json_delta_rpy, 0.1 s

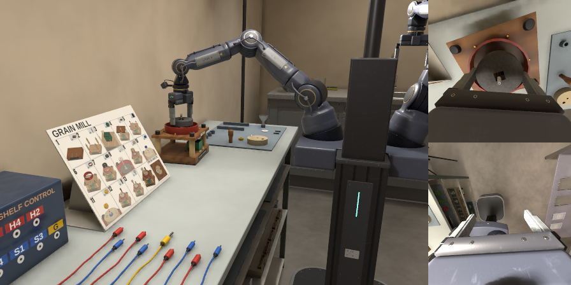R 402 -188 400, 0 0 -100, 0 -100 0, 110. L -63 725 165, 0 0 -100, 96 -27 0, 99. Base. Camera -1413 76 474, 90 33 -27, 35 -94 0

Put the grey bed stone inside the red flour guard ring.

{"left": {"position": {"x": -0.6, "y": -0.2, "z": -5.0}, "grip": 0.79}}
